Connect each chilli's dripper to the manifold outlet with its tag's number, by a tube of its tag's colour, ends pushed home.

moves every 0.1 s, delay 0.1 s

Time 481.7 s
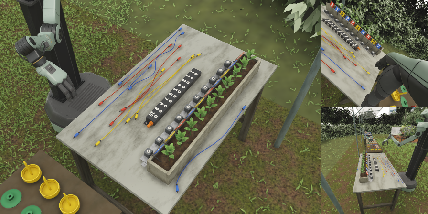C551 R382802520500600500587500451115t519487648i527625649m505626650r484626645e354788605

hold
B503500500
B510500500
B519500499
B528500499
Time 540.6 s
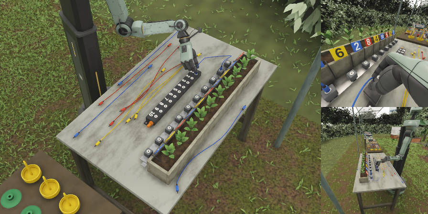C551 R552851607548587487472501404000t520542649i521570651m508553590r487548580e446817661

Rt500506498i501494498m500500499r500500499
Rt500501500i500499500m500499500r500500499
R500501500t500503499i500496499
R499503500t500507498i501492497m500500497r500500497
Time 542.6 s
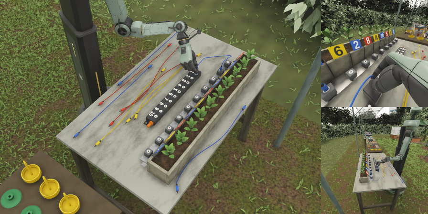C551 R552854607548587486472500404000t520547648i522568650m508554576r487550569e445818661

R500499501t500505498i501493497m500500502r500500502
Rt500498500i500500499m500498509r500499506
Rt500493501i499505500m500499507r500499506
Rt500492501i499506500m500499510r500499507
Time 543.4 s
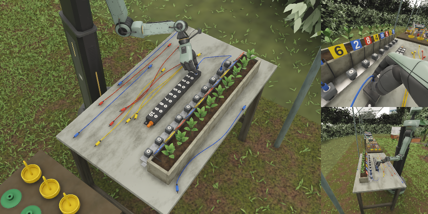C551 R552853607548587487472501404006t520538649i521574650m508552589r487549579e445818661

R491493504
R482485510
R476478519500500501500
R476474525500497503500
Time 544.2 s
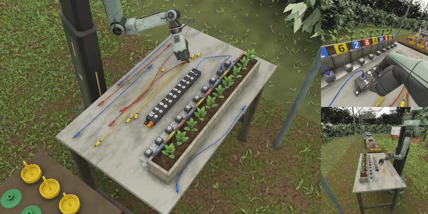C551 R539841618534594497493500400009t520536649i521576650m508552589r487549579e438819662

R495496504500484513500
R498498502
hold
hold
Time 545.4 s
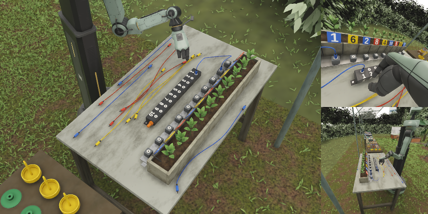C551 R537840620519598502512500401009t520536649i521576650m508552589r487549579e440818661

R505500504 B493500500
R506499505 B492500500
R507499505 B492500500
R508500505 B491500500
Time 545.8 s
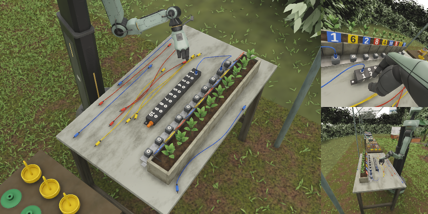C551 R537840620519598502512500401009t520536649i521576650m508552589r487549579e439818659

R508501505 B490500500
R509500506 B489500500
R509499506 B489500500
R510499507 B488500500
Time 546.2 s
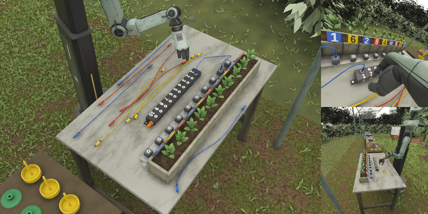C551 R537840620519598502512500401009t520536649i521576650m508552589r487549579e439817657

R511500508 B487500500
R511500508 B486500500
R511500508 B486500500
R512500508 B486500500
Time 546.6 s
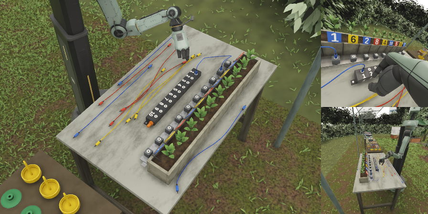C551 R537840620519598502512500401009t520536649i521576650m508552589r487549579e438816654

R512500508 B486500500
R513500509 B485500500
R513500509 B484500500
R513499509 B484500500
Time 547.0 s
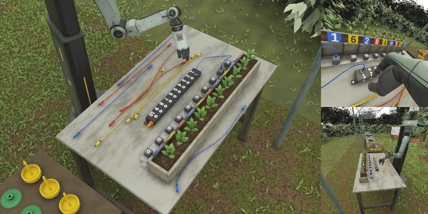C551 R537840620519598502512500401009t520536649i521576650m508552589r487549579e438815651

R513499509 B484500500
R514500510 B483500500
R514500510 B483500500
R513500510 B483500500
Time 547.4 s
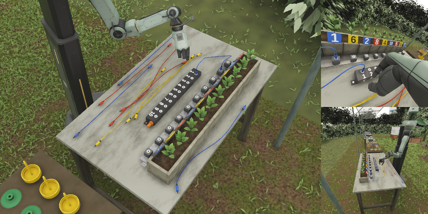C551 R537840620519598502512500401009t520536649i521576650m508552589r487549579e437813648

R514499509 B483500500
R514500509 B483500500
R514500510 B483500500
R514500510 B484500500
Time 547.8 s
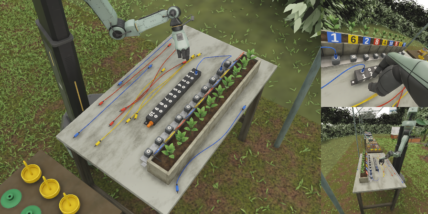C551 R537840620519598502512500401009t520536649i521576650m508552589r487549579e436810645

R514499510 B484500500
R514500510 B483500500
R514500509 B483500500
R513499508 B484500500
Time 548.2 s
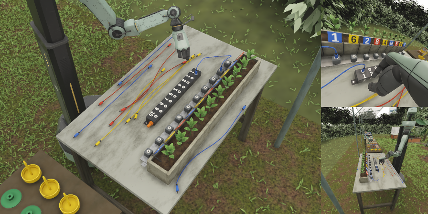C551 R538840620519598502512500401009t520536649i521576650m508552589r487549579e436808643

R513499509 B485500500
R513500509 B485500500
R513500509 B485500500
R511500509 B485500500
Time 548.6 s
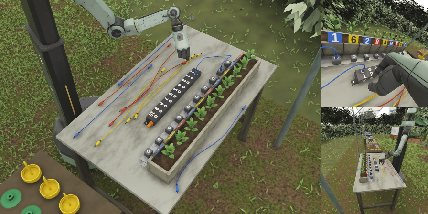C551 R538840620519598502512500401009t520536649i521576650m508552589r487549579e436805641

R511499508 B486500500
R511499507 B487500500
R511500507 B487500500
R510501508 B487500500
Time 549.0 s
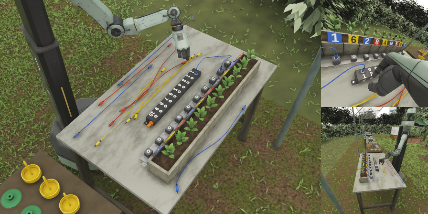C551 R538840620519598502512500401009t520536649i521576650m508552589r487549579e435801639

R509500507 B488500500
R509499506 B489500500
R508500506 B490500500
R508500506 B491500500
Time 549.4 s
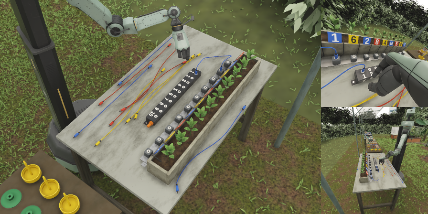C551 R537840620519598502512500401009t520536649i521576650m508552589r487549579e435799637

R508499505 B492500500
R506500504 B492500500
R505500504 B493500500
R505500503 B494500500
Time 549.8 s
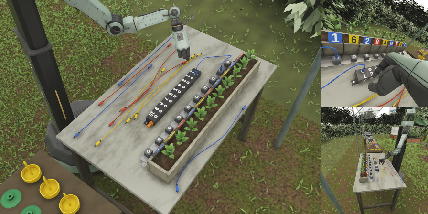C551 R538840620519598502512500401009t520536649i521576650m508552589r487549579e434797637

R505499503 B495500500
R504500503 B496500500
R503500502 B497500500
R502500502 B497500500
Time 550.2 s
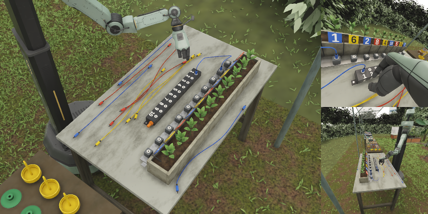C551 R538840620519598502512500401009t520536649i521576650m508552589r487549579e435795636

hold
hold
hold
hold
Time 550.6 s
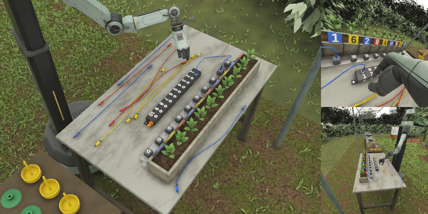C551 R538840620519598502512500401009t520536649i521576650m508552589r487549579e434795636

R500499500
Re501503500
Re501508500
Re502512500
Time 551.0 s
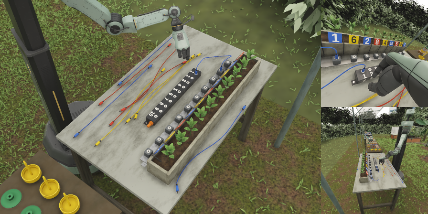C551 R538840620519598502512500401009t520536649i521576650m508552589r487549579e435797636

Re503513500
Re503514501
Re503515501
Re503515501
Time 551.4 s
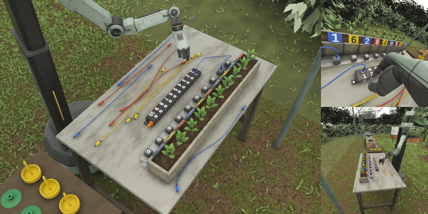C551 R538840620519598502512500401009t520536649i521576650m508552589r487549579e436803636

Re503513501
Re503509501
R500500500
Re501503500
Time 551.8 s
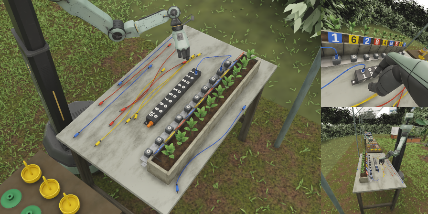C551 R538840620519598502512500401009t520536649i521576650m508552589r487549579e437807636

R500501500
hold
hold
hold
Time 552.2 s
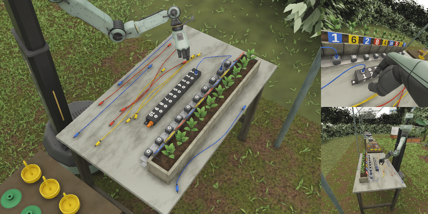C551 R538840620519598502512500401009t520536649i521576650m508552589r487549579e437808636

R493499501498489508500
R487499503496478515500
R487500504494474517500
R488500505492474517500
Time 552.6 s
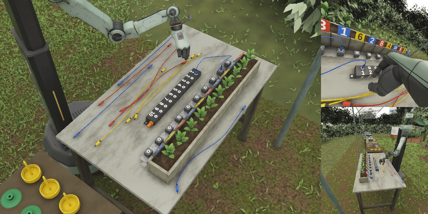C551 R532840622498600498543499410009t520536649i521576650m508552589r487549579e436809636

R488501507491474516500
R488503507490473514500
R487504506489473512500
R486503506488473511500
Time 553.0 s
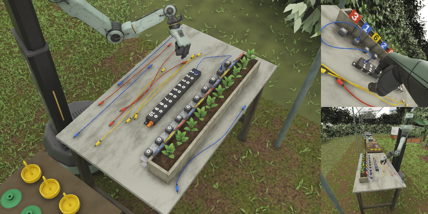C551 R527841623483596480572498431009t520536649i521576650m508552589r487549579e431812638

R486504506488472509500
R485506506487472507500
R483507506486471504500
R482506505485470501500
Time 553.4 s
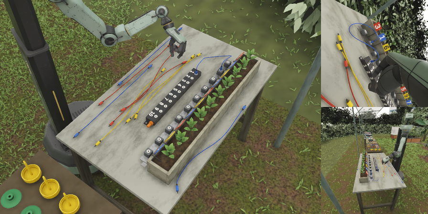C551 R520843625488588454595497469009t520536649i521576650m508552589r487549579e419821638

R481506504484469497500
R481507504484469495500
R480508503484471493500
R481508502484472491500
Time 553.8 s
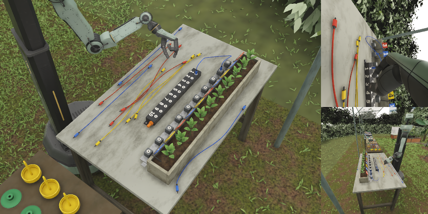C551 R513845626520573435598489517009t520536649i521576650m508552589r487549579e394831633

R481508502482475491500
R481508502481480492500
R482509503481484497500
R484509502482487502500
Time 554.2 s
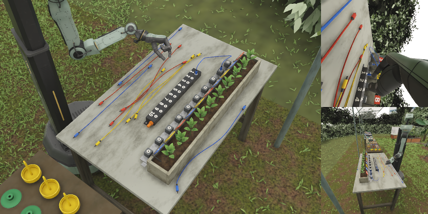C551 R505847627550548427584492553009t520536649i521576650m508552589r487549579e373835627

R484507501486487504500
R483506500489485506500
R484506499492483506500
R487505499494483505500
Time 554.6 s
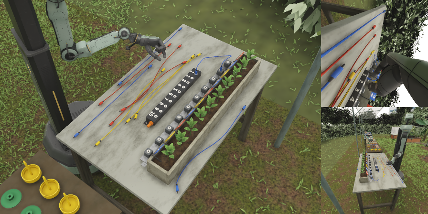C551 R499849628561541433572507569009t520536649i521576650m508552589r487549579e362835624

R488504499495484504500
R489503499496484503500
R490503498497485502500
R491502498497485502500
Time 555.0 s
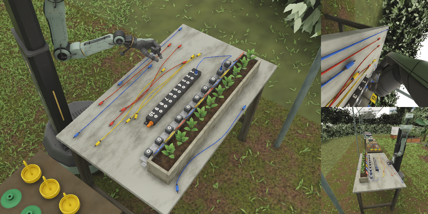C551 R495850628574540446553515584009t520536649i521576650m508552589r487549579e354834625

R492503498499485502500
R494502498501485502500
R495502498501485502500
R495501498501485502500
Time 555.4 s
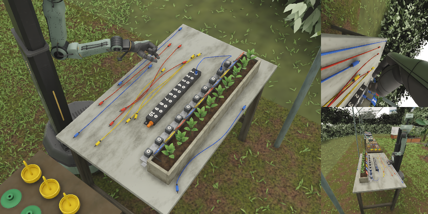C551 R492852628584542465531516594009t520536649i521576650m508552589r487549579e353834627

R495501498502486503500
R496501498502486503500
R495502498502482503500
R493504497503477503500
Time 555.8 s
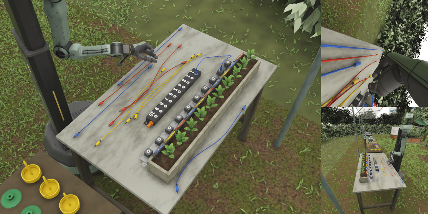C551 R490852628588546487507514599009t520536649i521576650m508552589r487549579e359834629

R493503496503474503500
R493504495503472504500
R491507495504470505500
R490510496505469505500
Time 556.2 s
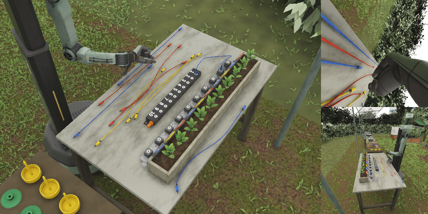C551 R485854628583549527465508593009t520536649i521576650m508552589r487549579e375834622

R491514497506475505500
R492519498507484505500
R495515500505492503500
hold
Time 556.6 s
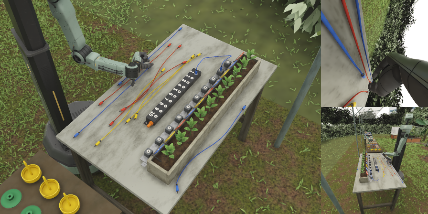C551 R481861628570548553441498581009t520536649i521576650m508552589r487549579e386833616

R500501500500499501500
R500500500
hold
R500505500499500501500
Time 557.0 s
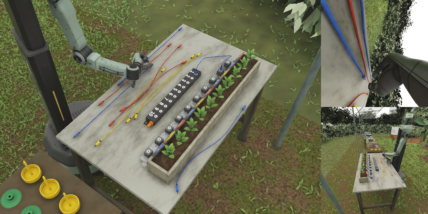C551 R481861628569549553440497580009t520536649i521576650m508552589r487549579e387832615

R499511500
R499512500499500501500
R500511500
R503509498500500501500
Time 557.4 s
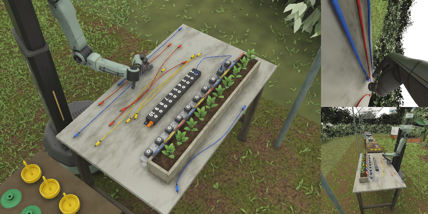C551 R481866628569550553440497580009t520536649i521576650m508552589r487549579e387832615

R506508496
R507505494
R506502494
R506500494
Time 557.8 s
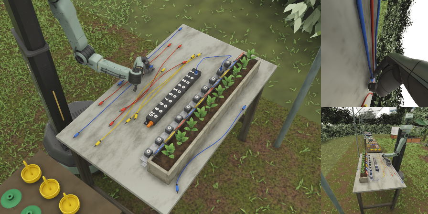C551 R484868625568550553440497580009t520536649i521576650m508552589r487549579e390832613

R506500494
R507500492
R508500491
R505500494
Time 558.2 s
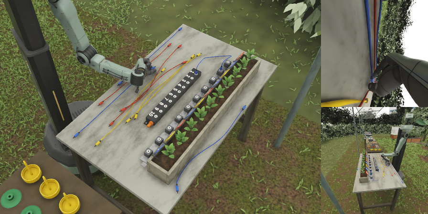C551 R487868622568550553440497580009t520536649i521576650m508552589r487549579e394830611

hold
hold
hold
R500501502500498500500
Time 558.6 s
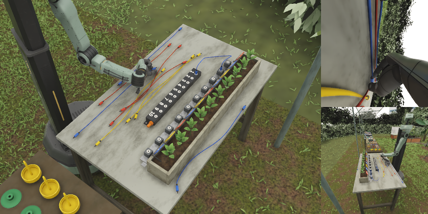C551 R487868622568550553440497580009t520536649i521576650m508552589r487549579e395830611

R499502503500496500500t500502500
R499503502500497500500t500505500i500496500
R500505502
hold
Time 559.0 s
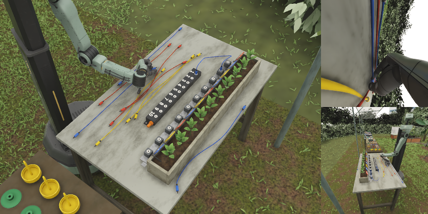C551 R487869623566550556437497578005t519539649i521574650m508552589r487549579e396830610

Rt501503499
Rt501507498i501493498m500500497r500500498
Rt502510497i502490497m500499496r500500496
hold
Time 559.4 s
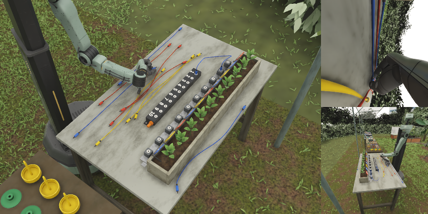C551 R487869623566550556437497578000t519545647i521573650m508552587r487549578e396830610

Rm500500496r500500497
R501503500t501505499m500500496r500500497
R501501500m500500496r500500497
R501498500m500500496r500501497
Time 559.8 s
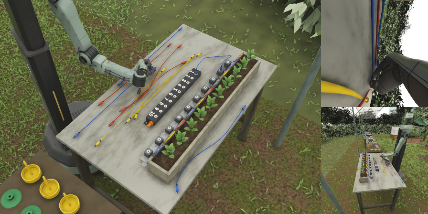C551 R487869623566550556437497578000t520546647i521573650m508552582r487549573e396830610

R500494500499500500500i502490497m500500496r500501497
R500489500i501493498m500500496r500501497
R500486501t500502499i500497499m500501497r500501497
R500483501t500501500m500501499r500501499
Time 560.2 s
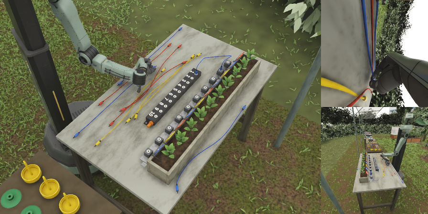C551 R487863623566551555437497578000t520544648i522572650m508553577r487550569e396830610

R500484500i500498500m500501501r500500501
R500490500m500500502
Rt500503499m500500503r500500502
Rt500504499i500496499r500500501
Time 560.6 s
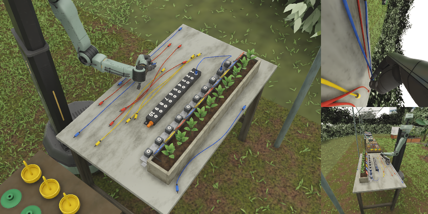C551 R487860623566551555437497578000t519544648i521572650m508553579r487550571e396830610

hold
hold
R507491497500504500500t501504499
R514482494500511500500i501495499
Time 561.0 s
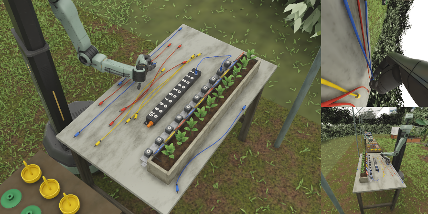C551 R488858622567551554439497579000t519544648i521572650m509553580r487550571e396830610

R514481496499520500500m500500499r500500499
R511483499499528501500t501506498i501494498m500500498
R509482500499531501500t501507498i501493498m500501497r500501498
R509482501499532501500t501509497i501492497m500501497r500501498
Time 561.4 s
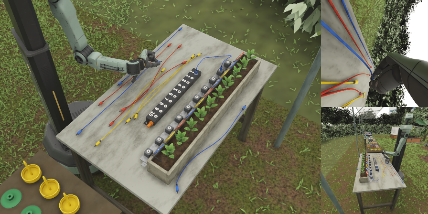C551 R495850620581553524473498596000t520544648i521571650m509553579r487550570e385833617

R510482501499532501500t501510497i501491497r500501498
R510481501500531502500t501511497i501490497m500500498
R509481502500529503500i502489497r500500499
R508483502500527503500
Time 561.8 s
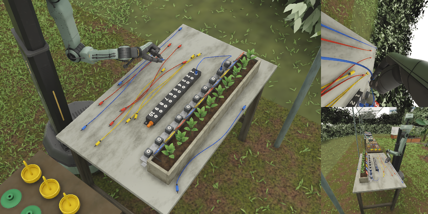C551 R500841618579558481524499597000t519545648i521571650m509554576r487551568e374835624

R507484501501525503500
R507484501502524503500t502511496
R508484501502523504500
R510484500502523504500
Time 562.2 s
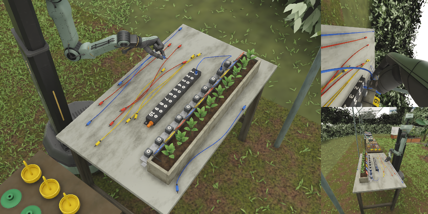C551 R502836618566562459554499584000t520545648i522571650m509554576r487551568e374835625

R512484499503524505500
R514486498504526505500
R517486497506528505500
R520487495508529505500
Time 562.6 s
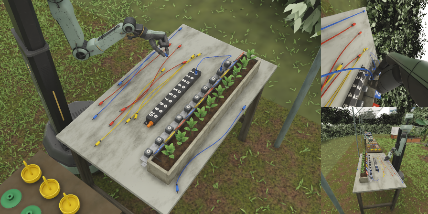C551 R507829616541570442582499557000t520545648i522571650m509554576r487551568e389833627

R522489493509530505500
R523491492510530505500
R523493491511529504500
R523495490512529502500
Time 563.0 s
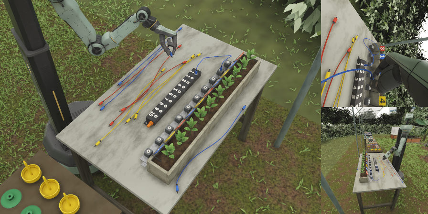C551 R516826612508581442599500515000t520545648i522571650m509554576r487551568e411825630

R522496489513529500500
R522497488514528499500
R521498488514527497500
R521498487514527496500
